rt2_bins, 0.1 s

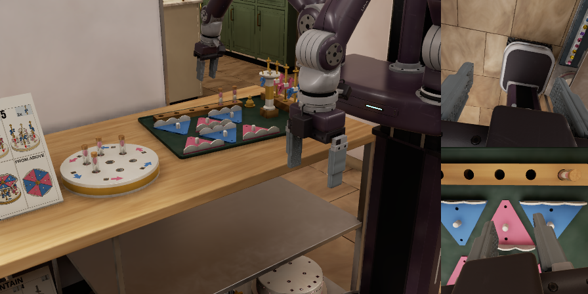R 76 -727 968, 2 -19 -98, -100 -5 -2, 44. L 439 167 1043, 0 0 -100, 0 -100 0, 94. Base. Camera 1074 770 1466, -53 -75 -40, -81 58 -2

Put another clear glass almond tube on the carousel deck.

0 108 121 115 128 128 117 136 128 128 128 128 128 128 0 128 128 128
